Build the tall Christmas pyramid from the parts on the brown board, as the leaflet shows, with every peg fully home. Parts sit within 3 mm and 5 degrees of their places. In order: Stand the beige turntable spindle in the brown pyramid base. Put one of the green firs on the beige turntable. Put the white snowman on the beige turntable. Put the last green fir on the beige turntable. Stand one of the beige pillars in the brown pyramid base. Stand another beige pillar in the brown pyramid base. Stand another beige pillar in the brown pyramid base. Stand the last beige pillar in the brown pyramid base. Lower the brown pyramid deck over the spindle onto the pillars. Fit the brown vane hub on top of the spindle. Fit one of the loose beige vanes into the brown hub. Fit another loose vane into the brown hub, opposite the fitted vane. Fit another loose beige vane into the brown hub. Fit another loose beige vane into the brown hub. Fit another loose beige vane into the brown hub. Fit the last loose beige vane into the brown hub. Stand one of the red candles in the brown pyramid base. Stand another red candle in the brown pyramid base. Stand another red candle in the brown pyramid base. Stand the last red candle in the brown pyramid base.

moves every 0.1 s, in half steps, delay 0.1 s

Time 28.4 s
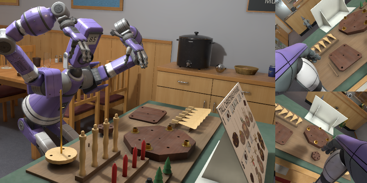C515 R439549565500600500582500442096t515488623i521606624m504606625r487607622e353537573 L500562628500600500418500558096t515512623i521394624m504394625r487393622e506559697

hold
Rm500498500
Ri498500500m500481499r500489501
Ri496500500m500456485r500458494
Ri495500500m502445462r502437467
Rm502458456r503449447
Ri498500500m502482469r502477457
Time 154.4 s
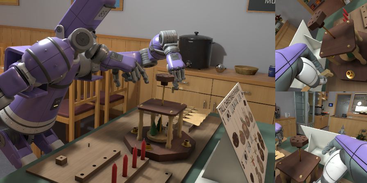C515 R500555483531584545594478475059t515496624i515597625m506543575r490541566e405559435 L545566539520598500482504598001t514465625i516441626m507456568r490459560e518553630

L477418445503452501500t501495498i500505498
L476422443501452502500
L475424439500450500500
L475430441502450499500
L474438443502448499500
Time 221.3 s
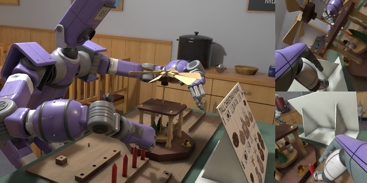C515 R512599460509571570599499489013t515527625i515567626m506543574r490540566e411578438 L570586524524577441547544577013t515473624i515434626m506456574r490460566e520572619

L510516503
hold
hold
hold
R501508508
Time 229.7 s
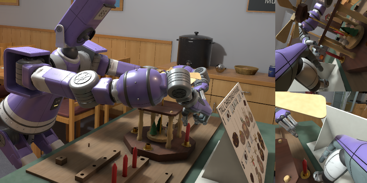C515 R553584477491591541595496532015t515526624i515567625m506543574r490541566e466559467 L572590525522575438554544572013t515473624i515434626m506456574r490460566e521574615

R475456441451464475500
R472458442452462470500
R465462442455462467500
R460466444456462464500e435504434
R454472446458464464500e426512432
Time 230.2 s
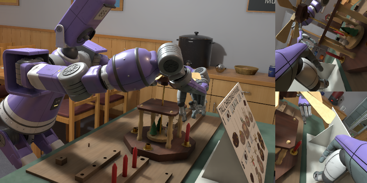C515 R546574461510600499577493563015t515526624i515567625m506543574r490541566e460552460 L572590524522575438555544572013t515473624i515434626m506456574r490460566e521574615

R448478448459464461500e418520433
R443486452463464460500e409530438
R436496455464464457500
R429504461466464457500
R421518466470466455500
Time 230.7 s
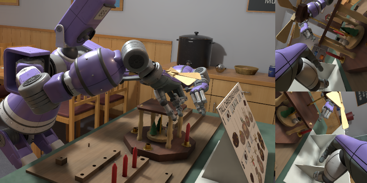C515 R533569447549583474550497586015t515526624i515567625m506543574r490541566e437558443 L572590524522575438555544572013t515473624i515434626m506456574r490460566e521574615

R411534476474466456500
R403552489479470457500
R402566504484474459500
R403578519488478464500e344506507
R416582527494482470500e372482515
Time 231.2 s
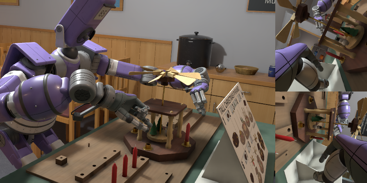C515 R511579444582552477526502597015t515526624i515567625m506543574r490541566e401570436 L572590524522575438555544572013t515473624i515434626m506456574r490460566e521574614

R429586533498486475500
R445584536498488477500
R459582535499488479500
R480568528499490479500e484520508
R501544516499492484500e502546506
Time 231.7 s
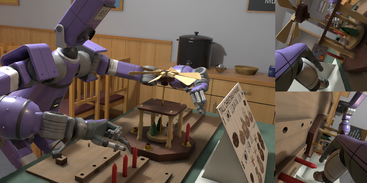C515 R496600453594532486515500599015t515526624i515567625m506543574r490541566e377565440 L572590525522575438555544572013t515473624i515434626m506456574r490460566e521574615

R513528506499494490500
R513510500
R504502501499498498500
R500500500
hold
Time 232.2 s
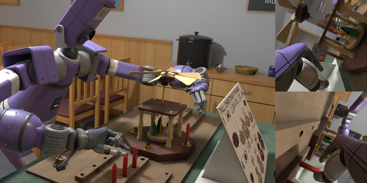C515 R498604455596526489511500599015t515526624i515567625m506543574r490541566e379574441 L572590524522575438555543572013t515473624i515434626m506456574r490460566e521574615

R504502499
R517506500
R530508500e525544504
R535508498e529550505
R527508497e523538505
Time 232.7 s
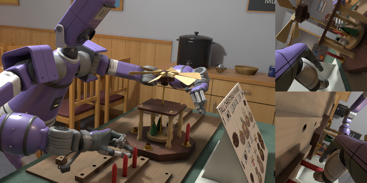C515 R502605455596526489511500599015t515526624i515567625m506543574r490541566e381578441 L572590525522575438555543572013t515473624i515434626m506456574r490460566e521574615

R516506499
hold
R500500500
hold
Rt500503500i500496500
Rt500504500i500495500
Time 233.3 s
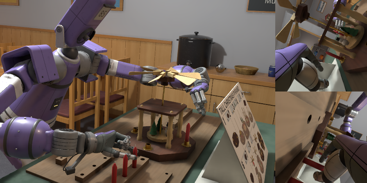C515 R505606454596526489511500599015t515526624i515567625m506543574r490541566e385583442 L572590524522575438555543572013t515473624i515434626m506456574r490460566e521574615

Rt500504500i500495500
Rt500504500i501494500
Rt500504500i501494500
Ri501494500
Rt499504500i500494500
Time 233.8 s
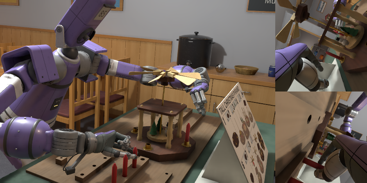C515 R505606454596526489511500599004t515532624i516559626m506543574r490541566e385583442 L572590524522575438554544572013t515473624i515434626m506456574r490460566e521574615

Rt500502500i500497499
Rt501505498i501494497m500500498r500500498
Rt501506498m500500497r500500497
R500496500t501509498i501493498m500500497
R499482498m500500497r500500497
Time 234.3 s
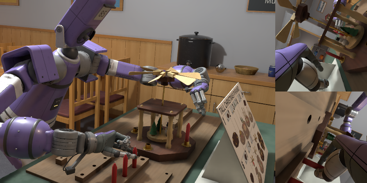C515 R505606454596526489511500599003t515532624i516557625m506544572r490541563e385583442 L572590524522575438555544572013t515473624i515434626m506456574r490460566e521574615

R498464501t500507499m500500497r500500497e496496499
R499448503i501492498m500500497e496500501
R498436513e496494499
R497420533503498501500i501493498m500500498r500501498e500478494
R492414558503492503500e501464489
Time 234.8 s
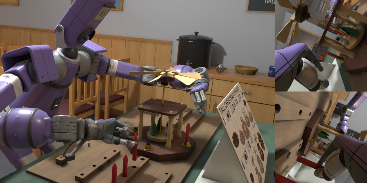C515 R504594456596526489511500599003t515532625i516556626m506544568r490541560e384582442 L572590524522575438555544572013t515473624i515434626m506456574r490460566e521574615

R488420580505488502500e507462489
R486432596506484504500
R488442606506482504500
R489450610506480506500
R489458614506480506500
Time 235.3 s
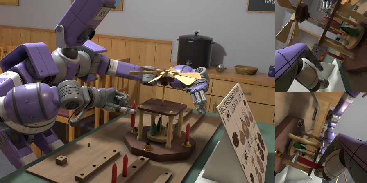C515 R501576480595530502499496600003t515532625i516556626m506544567r490542559e386575439 L572590524522575438554543572013t515473624i515434626m506456574r490460566e521574615

R490466613506480506500
R494470618508478506500e573516496
R496474618508478506500e585512500
R499478619507478508500e596510503
R501482620507480508500
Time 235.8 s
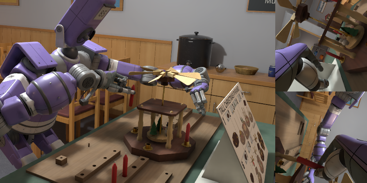C515 R499568511591535521481490598003t515532625i516556626m506544567r490542559e403578438 L572590524522575438555543572013t515473624i515434626m506456574r490460566e521574615

R505488619506484506500
R509490624506486506500
R517496623504492505500
R527504615501500504500
R541514606497512503500
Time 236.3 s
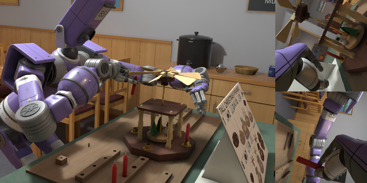C515 R502565543586539533471485594003t515532625i516556626m506544567r490542559e433579444 L572590524522575438555543572013t515473624i515434626m506456574r490460566e521574615

R553522581494528502500t502508498i501494498
R562530551493542498500
R566532520492552494500
R566534494489558493500
R562532477489558493500e535518558
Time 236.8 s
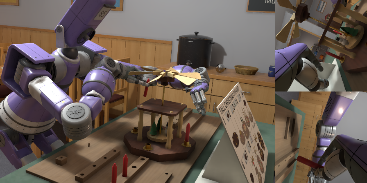C515 R517572556592539502502491600003t515532625i516557626m506544567r490542559e458586465 L572590524522575438554543572013t515473624i515434626m506456574r490460566e521574615

R558534465490560495500e528512550
R557534457490560495500
R554536454490560495500
R553536450490560495500
R552536448490560497500
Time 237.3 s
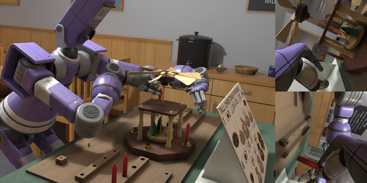C515 R531580546582532453550497586003t515532625i516557626m506544567r490542559e465590479 L572590524522575438554543572013t515473624i515434626m506456574r490460566e521574615

R548536448490560497500
R541536454493558498500e525492547
R537536460495556498500e530474543
R527530469497548499500e528466537
R516526480498536501500e519474531
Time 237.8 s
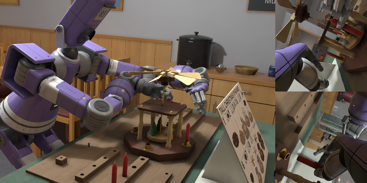C515 R541588533550526417586499551003t516532625i516557626m506544567r490542559e472589491 L572590524522575438554543572013t515473624i515434626m506456574r490460566e521574615

R507526489498520501500e509492520
R502524495498510501500
hold
hold
hold
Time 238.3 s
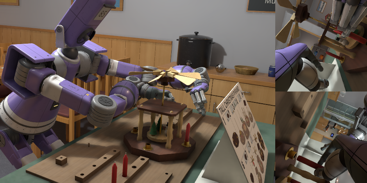C515 R542592531538525411592499539003t516532625i516557626m506544567r490542559e474586496 L572590524522575438555544572013t515473624i515434626m506456574r490460566e521574615

R500502500
R500504500501500502500
R503506501
R503508501501500504500t500508497
R503508501
R501508502
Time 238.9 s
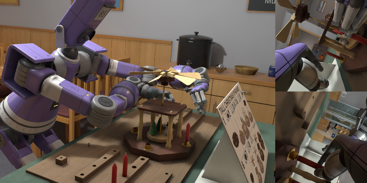C515 R542594531538527411592501539003t515533624i516557626m506544567r490542559e474587496 L572590525522575438554544572013t515473624i515434626m506456574r490460566e521574615

R500510500498500501500
R500512500
R500512500
R500512500
R500512500
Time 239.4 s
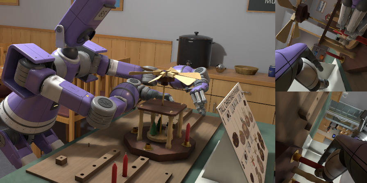C515 R542596531537526411592502539003t515533624i516557626m506544567r490542559e474588497 L572590524522575438554544572013t515473624i515434626m506456574r490460566e521574615

R500512500
R500510500
hold
hold
Rt501506499
Rt501503499i501497499
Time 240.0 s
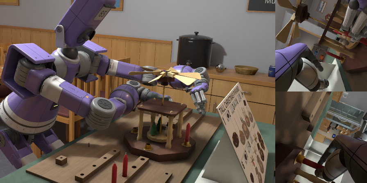C515 R542598531537526411592502539003t514533624i516557626m506544567r490542559e473589497 L572590524522575438555543572013t515473624i515434626m506456574r490460566e521574615

Rt500499500i500501500
hold
Rt500498500i499502500
Rt500498500i499502500
Rt500496500i499504500
Rt500494500i499509500m500500502r500499503
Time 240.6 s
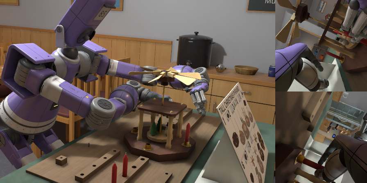C515 R542598531537526411592502539006t514530624i516559626m506544567r490542559e473589497 L572590524522575438555544572013t515473624i515434626m506456574r490460566e521574615

Rt501496500m500500505r500499505
Rt501499500m500500505r500499506
Ri500501499m500500505
Rm500500502r500500503
Rm500500502
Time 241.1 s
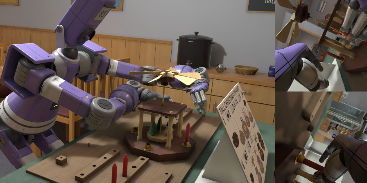C515 R542598531537526411592502539015t515526624i515568626m506544572r490540565e473589497 L572590524522575438555544572013t515473624i515434626m506456574r490460566e521574615

hold
hold
R495496510
R488492525500498500500
R471486544505488502500
R454482556508474506500
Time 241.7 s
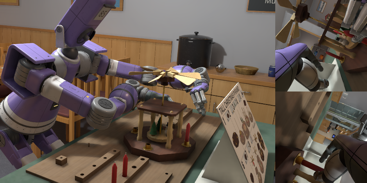C515 R540597535539526412591502540014t515526624i515567625m506544574r490540566e473589498 L572590524522575438554544572013t515473624i515434626m506456574r490460566e521574615

R439484544510458511500e493494460
R429488522510446516500e481488422
R424492494508438518500e463492394
R426496475507436519500e444496375
R431500458503438522500e426488365
